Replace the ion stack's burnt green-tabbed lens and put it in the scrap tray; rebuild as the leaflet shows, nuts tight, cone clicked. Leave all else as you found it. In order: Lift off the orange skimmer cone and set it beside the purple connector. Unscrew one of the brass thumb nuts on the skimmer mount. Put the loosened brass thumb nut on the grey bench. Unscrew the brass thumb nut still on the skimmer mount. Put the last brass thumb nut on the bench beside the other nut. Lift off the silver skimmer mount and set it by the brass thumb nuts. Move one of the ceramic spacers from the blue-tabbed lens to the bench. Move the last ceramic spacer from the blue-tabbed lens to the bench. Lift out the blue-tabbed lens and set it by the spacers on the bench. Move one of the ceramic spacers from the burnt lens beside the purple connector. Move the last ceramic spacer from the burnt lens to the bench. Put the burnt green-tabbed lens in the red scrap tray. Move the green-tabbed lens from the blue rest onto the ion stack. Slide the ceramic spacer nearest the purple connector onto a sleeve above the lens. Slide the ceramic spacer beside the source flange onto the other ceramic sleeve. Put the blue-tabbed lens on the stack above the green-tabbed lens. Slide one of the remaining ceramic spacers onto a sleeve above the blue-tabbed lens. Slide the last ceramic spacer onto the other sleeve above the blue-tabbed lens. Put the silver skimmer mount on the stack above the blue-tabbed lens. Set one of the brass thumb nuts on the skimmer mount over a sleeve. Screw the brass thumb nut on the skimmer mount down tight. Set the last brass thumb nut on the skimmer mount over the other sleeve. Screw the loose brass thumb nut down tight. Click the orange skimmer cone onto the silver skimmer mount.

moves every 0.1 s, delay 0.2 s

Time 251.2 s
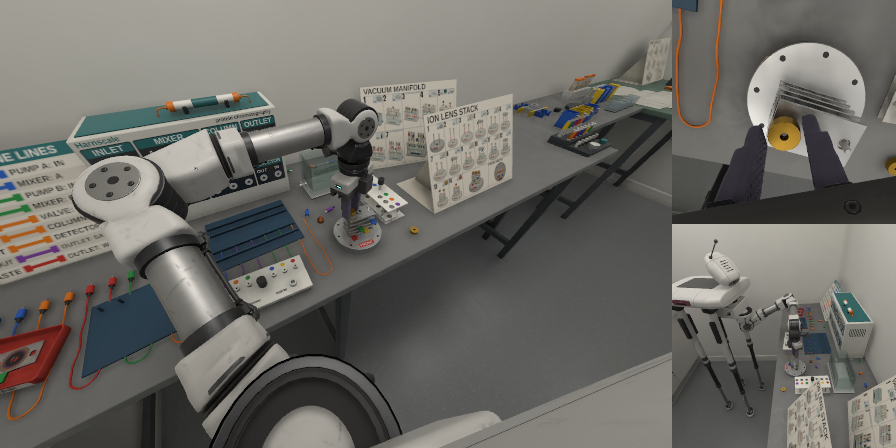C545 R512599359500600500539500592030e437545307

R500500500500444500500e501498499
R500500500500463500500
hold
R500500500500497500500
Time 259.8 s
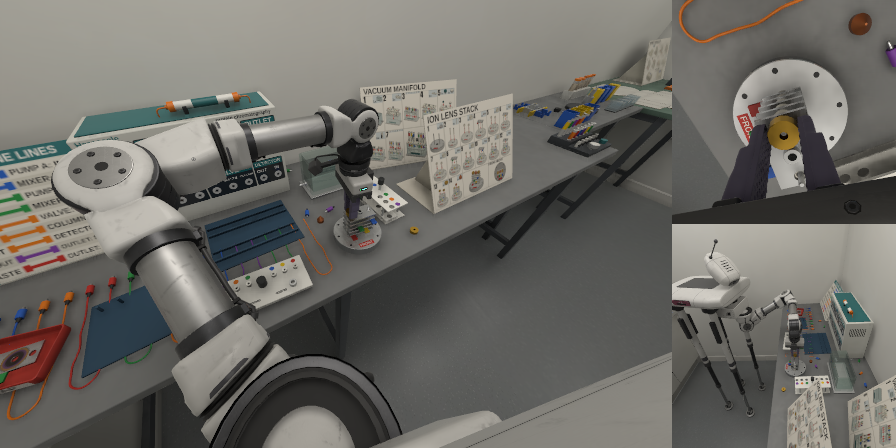C545 R512599359499600501468499595024e438540306

R499500500500560500500e496523508
R499499500500560500500
R499499500500560500500
R500499501500560500500
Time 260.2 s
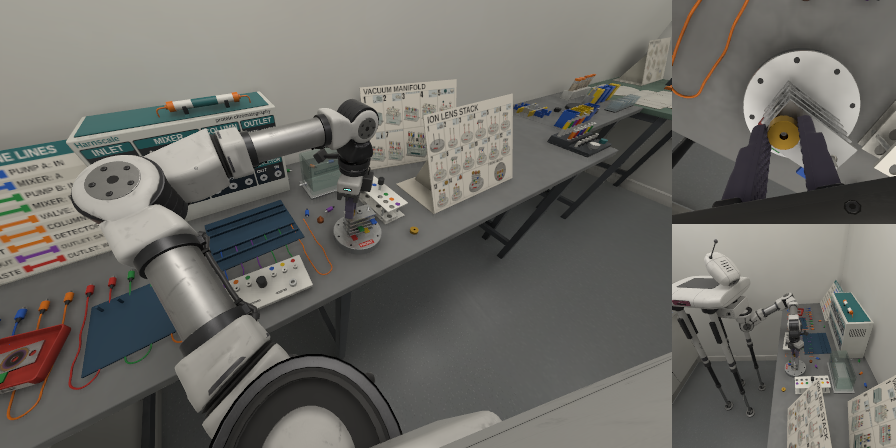C545 R512599359500600501555500584024e436549308

R500499501500560500500
R500499501500560500500
R500499501500560500500e499505501
R500499501500560500500e500500500
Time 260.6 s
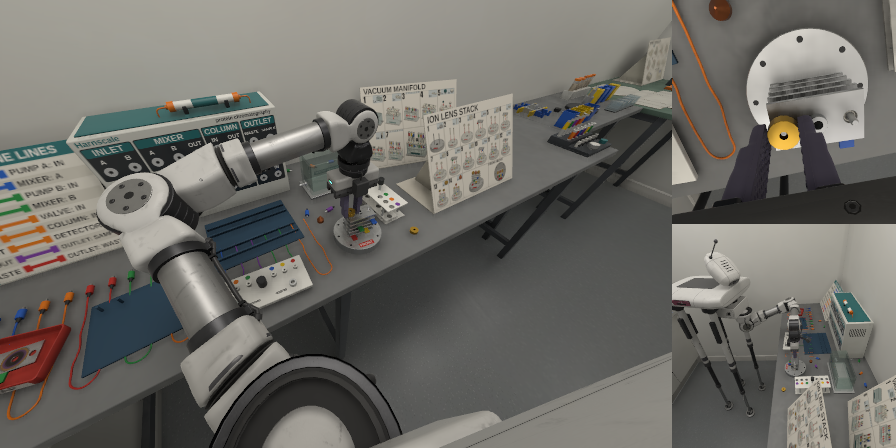C545 R512599359500600501597500526024e436555311

R500499501500560500500
R500499501500560500500e499499499
R500499501501561500500e500497499
R500499501501560500500e500500500
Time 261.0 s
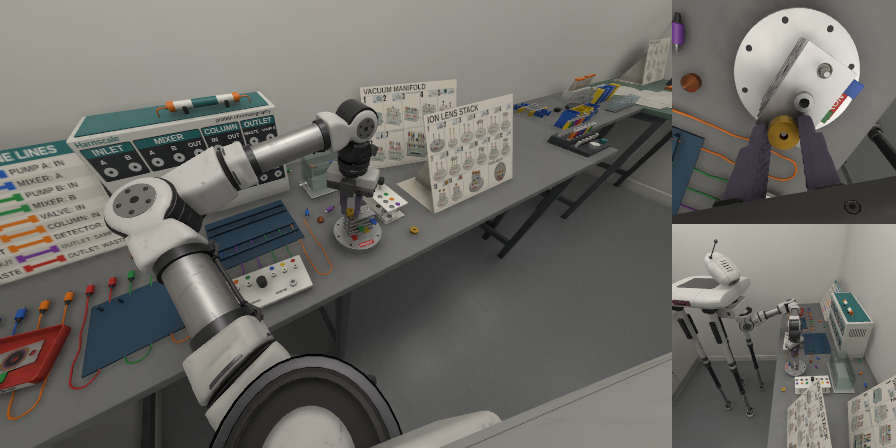C545 R512599359500600500584501446024e436556311

R500499501500560500500e500496499
R500499501500560500500
R500499500500560500500e501501501
R500499500500560500500e500497499
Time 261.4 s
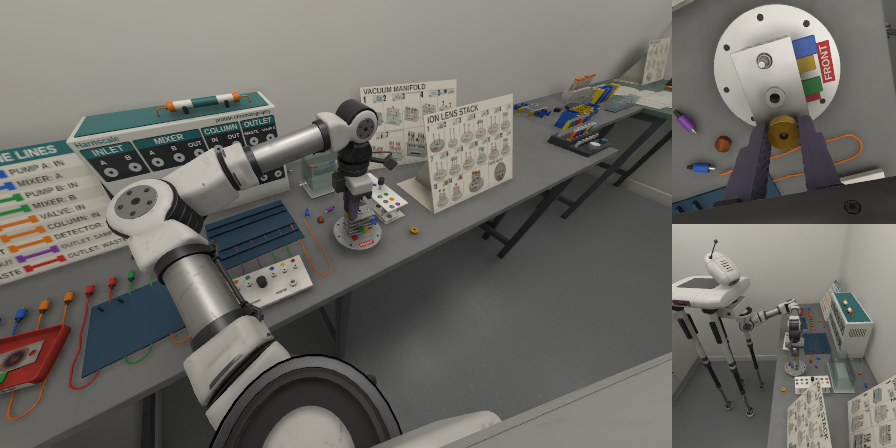C545 R512599359500600500506500400024e436556311

R500499500500561500500
R500499500500561500500e500503501
R500499500500560500500e500497499
R500499500500560500500
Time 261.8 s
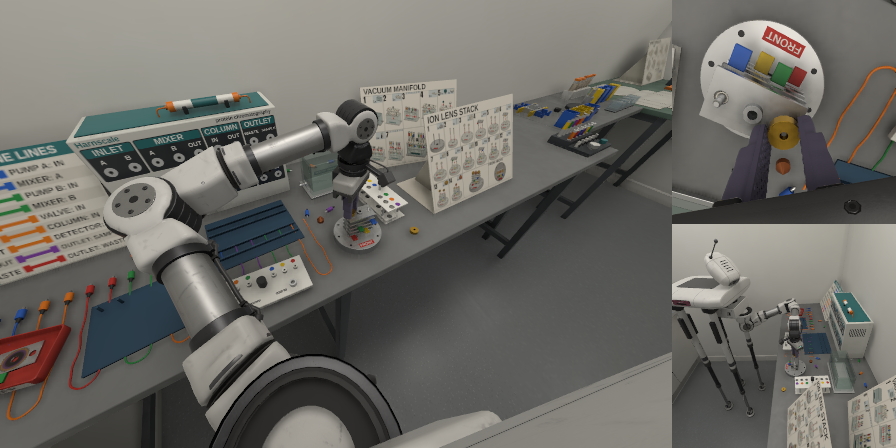C545 R512599359500600500429500429024e436557311

R500499500500560500500e500497499
R500499500500560500500e501495499
R500499500500560500500
R500499500500560500500
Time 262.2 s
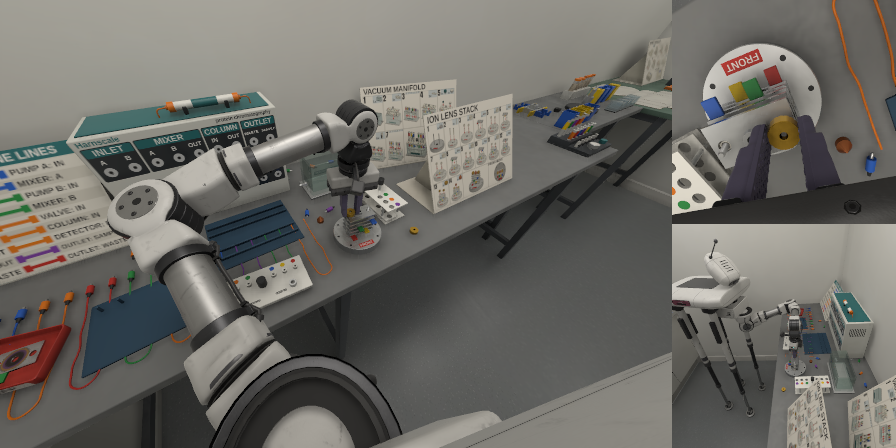C545 R512599359500600500400500494024e436555311

R500499500500557500510
R499499500500537500507
R499499500500516500500
hold
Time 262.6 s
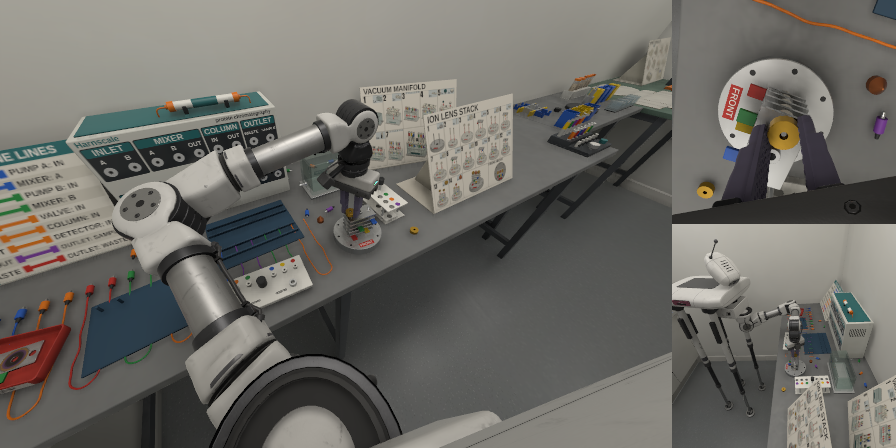C545 R512599359499600500426499567024e436560312

R500499500
hold
R501500500500496500500
R500500500500476500500
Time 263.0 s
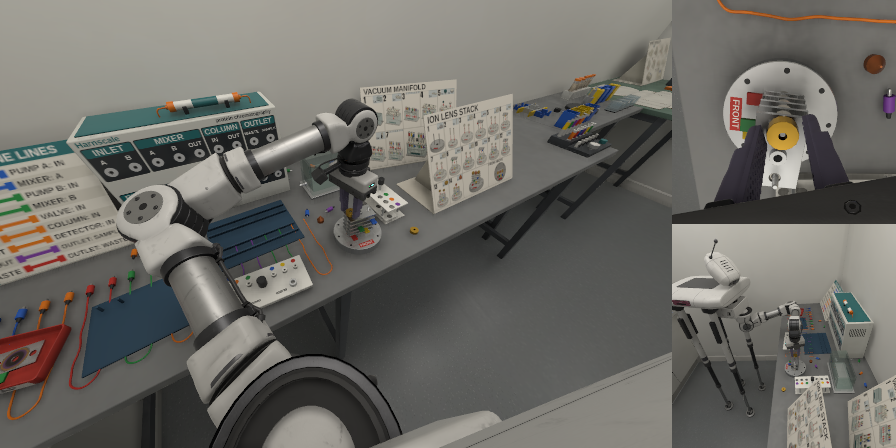C545 R512599359499600500430499572031e436560312

R500500500500455500500
R500500500500443500500
R500500500500440500500
R499500500500440500500
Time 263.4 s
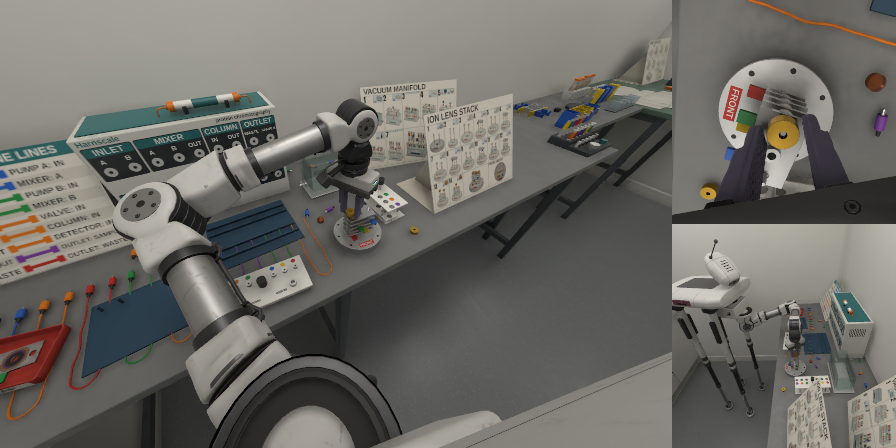C545 R512599359499600501404499528031e436556311

R500500500500440500500
R500500499500440500500
R501500500500440500500
R500500500500440500500
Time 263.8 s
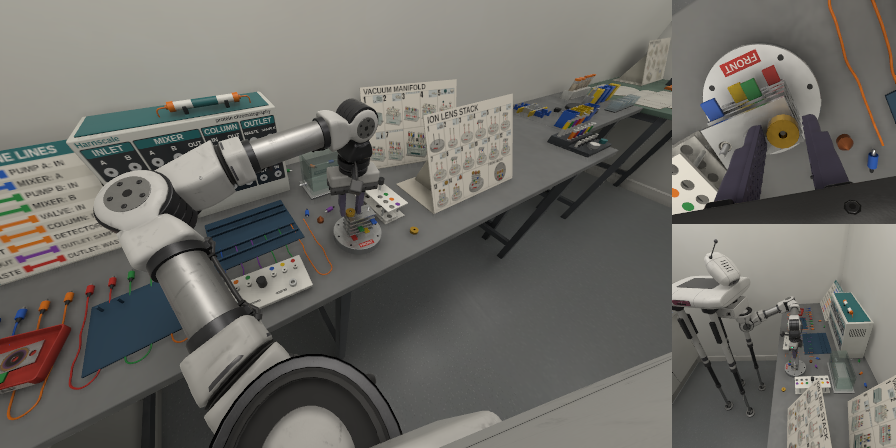C545 R512599359499600500415499448031e436549309

R500500500501440500500e500494497
R500499500501440500500
R500500500500440499500e499504501
R500500500500439499500e500500500
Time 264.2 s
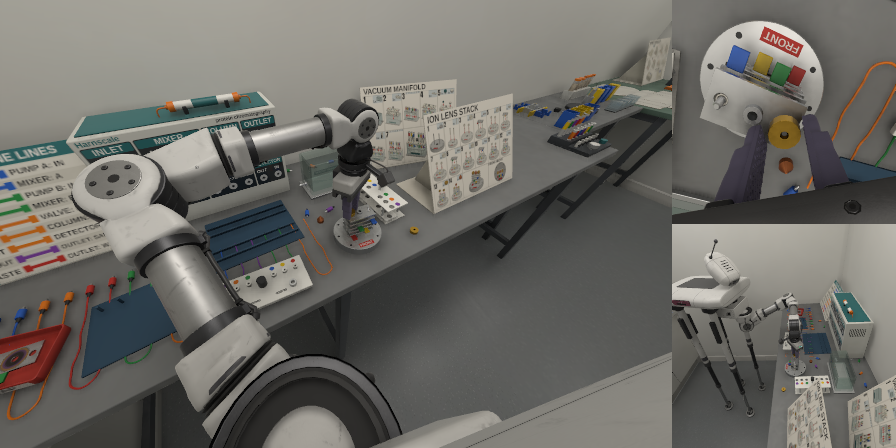C545 R512599359499600501471501404031e437545307

R500501500500440500500e499504501
R500500500500440500500e500500500
R500500500500440500500e500498499
R500500500500440500500e499501500
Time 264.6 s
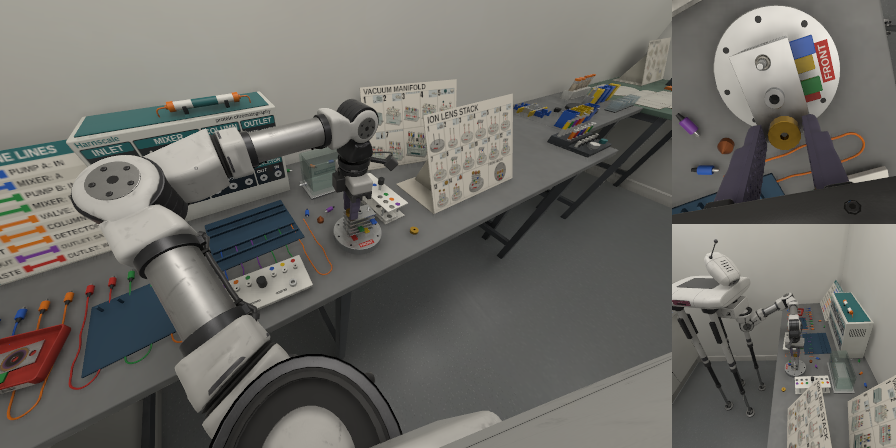C545 R512599359499600501551501414031e437546307

R500500500500440500500
R500500500500440500500e499503501
R499499500500439500500e499500499
R500500500500440500500e499504501
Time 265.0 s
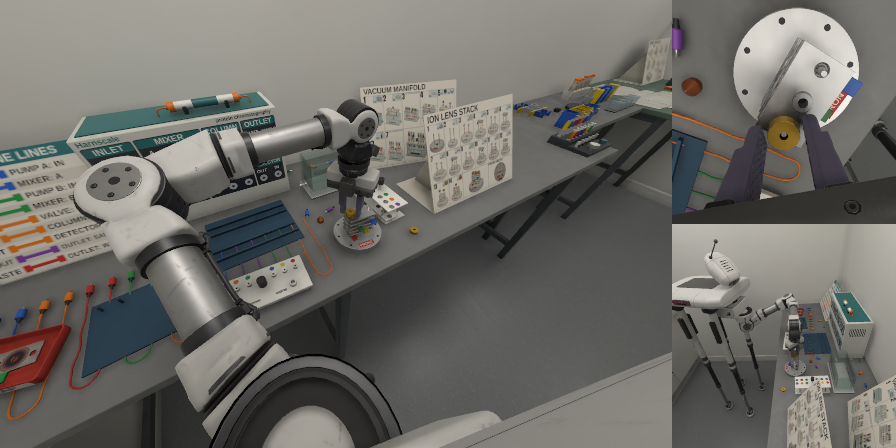C545 R512599359499600500598501481031e437545307

R500500500500440500500e501499500
R501500500500440500500e500498499
R500500500500439500500e500501500
R500500500500440500500
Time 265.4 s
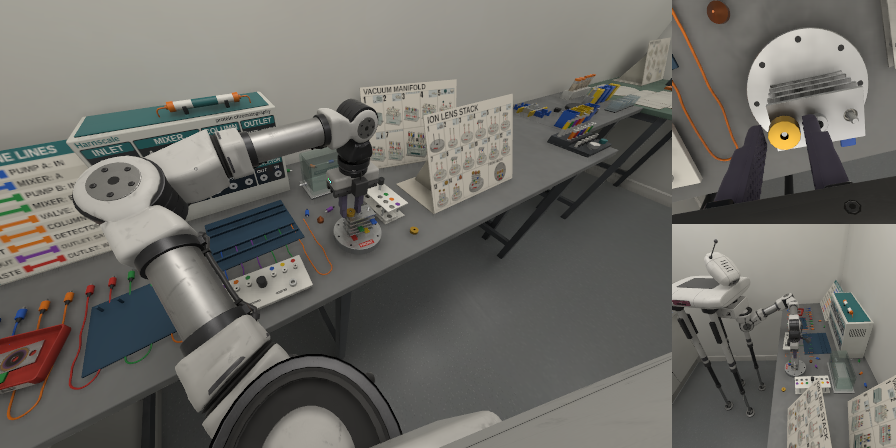C545 R512599359500600501573500568031e437545307

R500500500500440500500e501494498
R500500500500440500500e500497499
R500500500500444500500e500497499
R500500500500463500500
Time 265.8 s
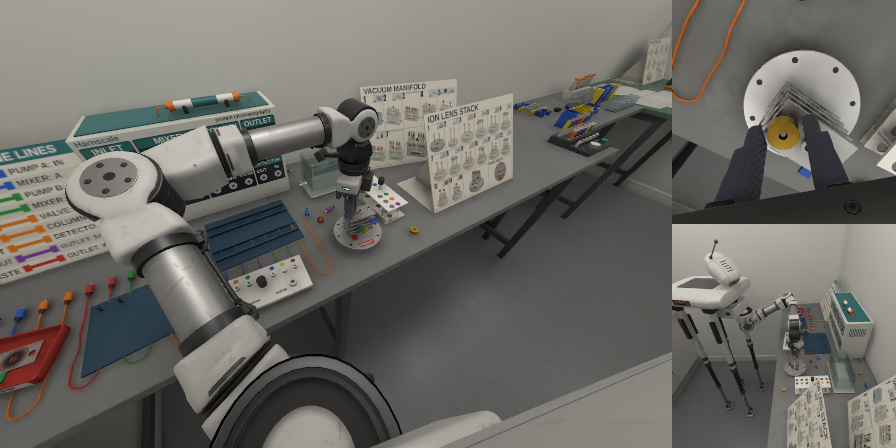C545 R512598359500600501509499600031e437544307

R500499500500484500500
hold
R500500500500500500469
hold
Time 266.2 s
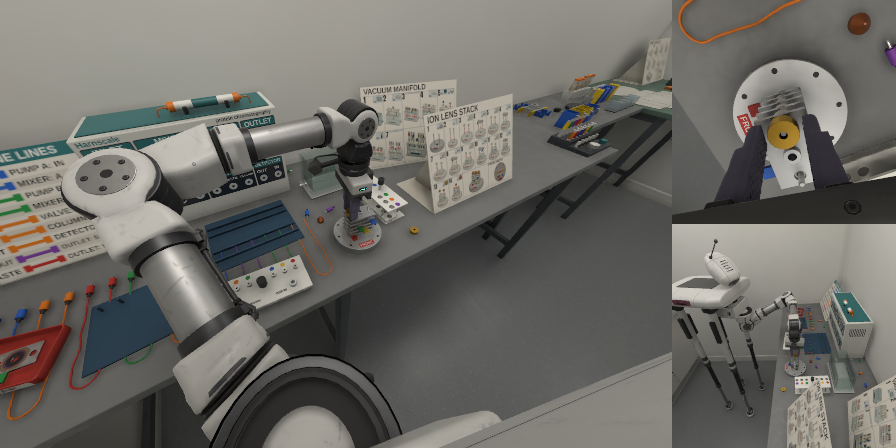C545 R512599359500600501466499594031e437542306

hold
hold
hold
hold
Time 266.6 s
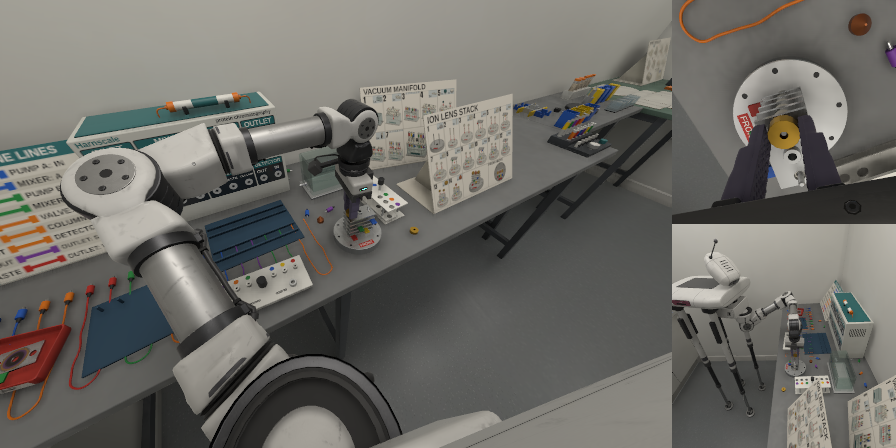C545 R512599359500600501466499594024e437542306

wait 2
R500500500500523500500
R500500500500547500500
R500500500500560500500e497522508
R500500500500560500500
R500500500500560500500
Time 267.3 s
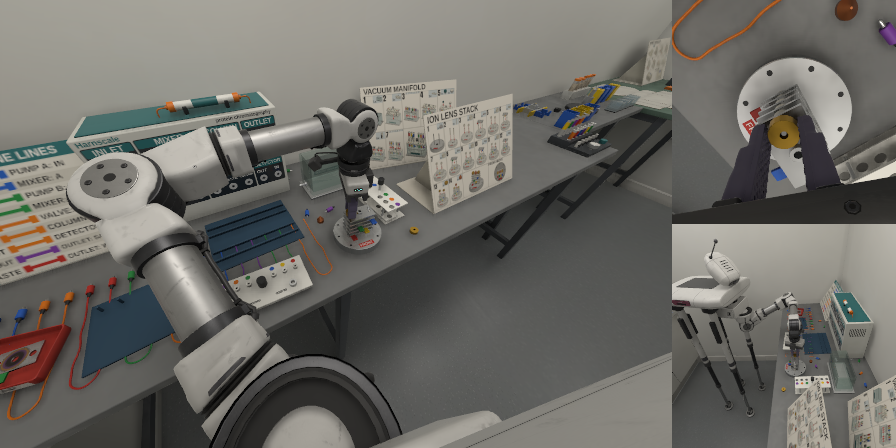C545 R512599359500600501506499600024e436547308

R500500500500560500500
R500500500500560500500
R500500500500560500500
R500500500500560500500e500503501
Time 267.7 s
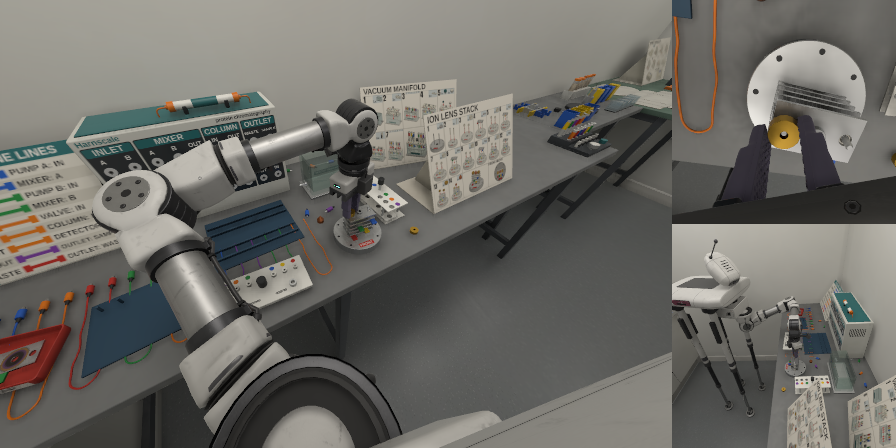C545 R512599359500600501578500563024e436554310

R500500500500560500500
R500500500500560500500e500503501
R500500500500560500500e500497499
R500500500501560500500
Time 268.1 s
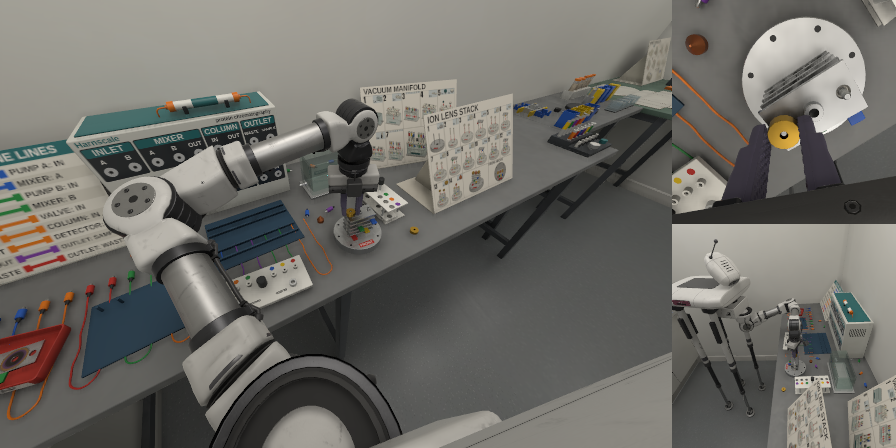C545 R512599359500600500597500474024e436556311

R500500500501561500500e500497499
R500500500500561501500e500497499
R500500500500560501500
R500500500500560501500e500500500
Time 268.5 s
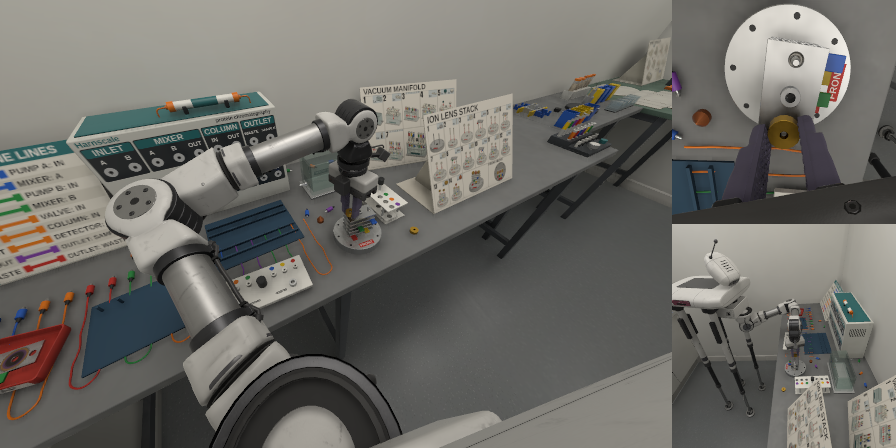C545 R512599359500600501554501416024e436555310

R500500500500560500500e500499500
R500500500500560500500
R500500500500560500500e500500500
R500500500500561500500e501495499
